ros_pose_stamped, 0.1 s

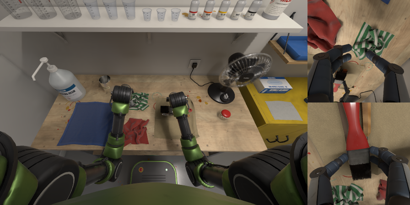R 496 -124 959, 0 0 -100, -100 6 0, 45, tips 0 -31 145, 12 31 147, -12 31 146. L 506 147 1041, 14 -5 -99, 96 26 12, 31, tips 0 24 145, 12 -23 146, -12 -23 146. Base. Head 0 58. Camera 102 0 1677, 53 0 -85, 0 -100 0
right_pose: {position: {x: 0.4965, y: -0.1237, z: 0.9586}, orientation: {x: -0.684, y: 0.730, z: -0.002, w: 0.001}}
right_gripper: {position: 0.0453}
right_thumb: {thumb_x: 0.0000, thumb_y: -0.0313, thumb_z: 0.1448}
right_index: {index_x: 0.0115, index_y: 0.0307, index_z: 0.1468}
right_middle: {middle_x: -0.0115, middle_y: 0.0315, middle_z: 0.1465}
left_pose: {position: {x: 0.5057, y: 0.1474, z: 1.0414}, orientation: {x: 0.606, y: 0.792, z: 0.023, w: 0.072}}
left_gripper: {position: 0.0307}
left_thumb: {thumb_x: 0.0000, thumb_y: 0.0245, thumb_z: 0.1453}
left_index: {index_x: 0.0115, index_y: -0.0233, index_z: 0.1464}
left_middle: {middle_x: -0.0115, middle_y: -0.0233, middle_z: 0.1465}
base: {forward: 0.0000, left: 0.0000, turn_left: 0.000}
head: {pan: 0.001, tilt: 1.013}

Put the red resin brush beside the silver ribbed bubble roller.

right_pose: {position: {x: 0.4917, y: -0.1214, z: 0.9569}, orientation: {x: -0.691, y: 0.723, z: 0.001, w: -0.002}}
right_gripper: {position: 0.0303}
right_thumb: {thumb_x: 0.0000, thumb_y: -0.0123, thumb_z: 0.1399}
right_index: {index_x: 0.0115, index_y: 0.0148, index_z: 0.1428}
right_middle: {middle_x: -0.0115, middle_y: 0.0156, middle_z: 0.1433}
left_pose: {position: {x: 0.5056, y: 0.1478, z: 1.0413}, orientation: {x: 0.606, y: 0.792, z: 0.023, w: 0.072}}
left_gripper: {position: 0.0310}
left_thumb: {thumb_x: 0.0000, thumb_y: 0.0252, thumb_z: 0.1455}
left_index: {index_x: 0.0115, index_y: -0.0230, index_z: 0.1467}
left_middle: {middle_x: -0.0115, middle_y: -0.0232, middle_z: 0.1465}
base: {forward: 0.0001, left: 0.0000, turn_left: 0.000}
